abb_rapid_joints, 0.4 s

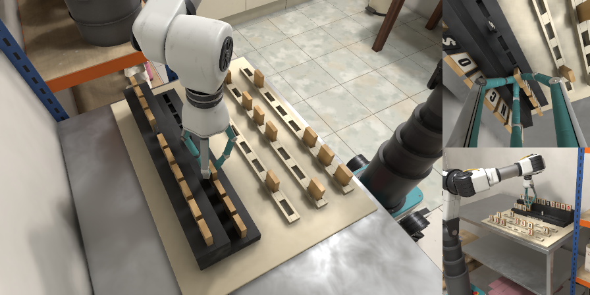R joints 104 30 -112 74 -78 73 101, 645 -109 918, 8 3 -100, -51 86 -1, 5, tips 0 -5 198, 15 9 199, -4 2 198. Torso joints 336. Base. Camera 749 209 1457, -23 -53 -81, -89 46 -5
MoveAbsJ [104.3,30.0,-111.9,74.4,-77.8,73.0,101.0], vmax, fine, tool0;
g_MoveTo 5.2;
Set_thumb [0.0,-4.9,198.4];
Set_index [14.8,9.2,199.5];
Set_middle [-4.1,2.0,198.5];
Set_torso [335.6];
Set_base [0.0,0.0,0.0];

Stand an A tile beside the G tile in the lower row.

MoveAbsJ [104.2,30.3,-112.0,74.9,-78.2,72.5,100.9], vmax, fine, tool0;
g_MoveTo 3.7;
Set_thumb [0.0,7.1,194.1];
Set_index [-4.2,-2.1,191.7];
Set_middle [11.8,-6.3,190.7];
Set_base [-0.1,0.1,0.0];
